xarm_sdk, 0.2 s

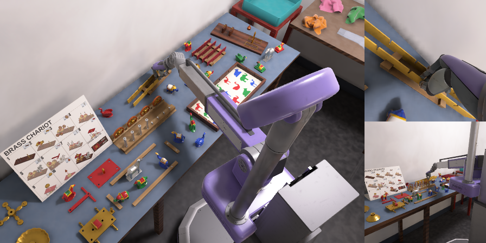R 864 -22 38, 0 0 -100, 91 42 0, 0, tips 15 40 122, 24 53 121, 6 53 123, -9 29 73, -16 29 63. Base. Camera -230 609 1405, 46 -35 -82, -54 -84 5
arm.set_servo_cartesian([863.6, -21.6, 38.1, -179.9, -0.2, 114.6])
arm.set_gripper_position(0)
arm.move_thumb(15.0, 40.3, 121.6)
arm.move_index(24.0, 52.9, 120.7)
arm.move_middle(6.4, 53.0, 122.8)
arm.move_ring(-8.6, 29.4, 72.8)
arm.move_little(-16.3, 29.3, 63.5)
base.move(0.0, 0.0, 0.0)

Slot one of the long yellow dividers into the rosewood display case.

arm.set_servo_cartesian([863.5, -21.3, 44.9, -179.9, -0.2, 114.1])
arm.set_gripper_position(3)
arm.move_thumb(17.1, 59.5, 112.6)
arm.move_index(21.7, 44.8, 118.0)
arm.move_middle(5.4, 43.5, 117.7)
arm.move_ring(-8.8, 29.6, 71.9)
arm.move_little(-15.8, 30.1, 64.4)
base.move(0.0, 0.1, 0.0)
